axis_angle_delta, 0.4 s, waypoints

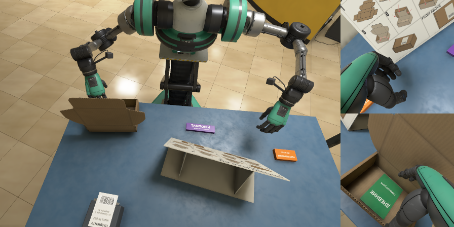R 401 -355 928, -14 10 -98, 94 31 -10, 96, tips 15 -19 119, 20 109 123, 4 113 121, -12 114 118, -28 111 98. L 468 365 926, -18 -10 -98, -94 31 14, 32, tips 15 -24 124, 21 -71 125, 4 -71 125, -13 -71 122, -28 -73 109. Base. Camera 893 -53 1631, -52 0 -85, -7 100 4

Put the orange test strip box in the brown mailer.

right position: 0.0 0.0 0.0; thumb: 0.1 0.0 0.0; index: 0.1 0.4 -0.2; middle: 0.0 0.0 0.0; ring: 0.0 0.0 0.0; little: 0.0 0.0 0.0
left position: 1.3 5.6 -0.6; rotation: 0.61 -0.29 0.74 11.3; gripper: 6.1; thumb: 0.0 1.7 0.0; index: 0.0 -1.6 0.0; middle: 0.0 -1.6 0.0; ring: 0.0 -1.5 0.0; little: 0.0 -1.6 0.0
base: 0.0 0.0 0.0
